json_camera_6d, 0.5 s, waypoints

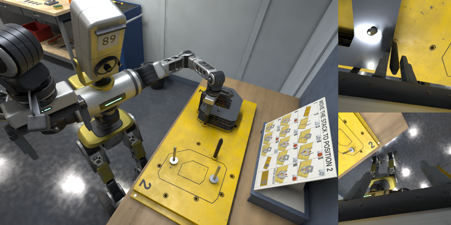R -239 58 423, -4 71 70, -74 46 -50, 110. L 209 -9 1011, -4 71 70, -45 62 -65, 26. Base. Camera 814, 4 -71 -70
{"right": {"position": [-0.239, 0.058, 0.423], "rotation": [0.677, 0.537, -0.504, -0.735, 0.455, -0.503], "gripper": 0.110}, "left": {"position": [0.209, -0.009, 1.011], "rotation": [0.891, 0.342, -0.298, -0.452, 0.615, -0.646], "gripper": 0.026}, "base": [0.000, 0.000, 0.000]}

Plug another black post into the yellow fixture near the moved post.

{"right": {"position": [-0.239, 0.057, 0.423], "rotation": [0.677, 0.537, -0.504, -0.735, 0.455, -0.503], "gripper": 0.110}, "left": {"position": [0.209, -0.015, 1.002], "rotation": [0.891, 0.344, -0.296, -0.453, 0.629, -0.632], "gripper": 0.000}, "base": [0.000, 0.000, 0.000]}
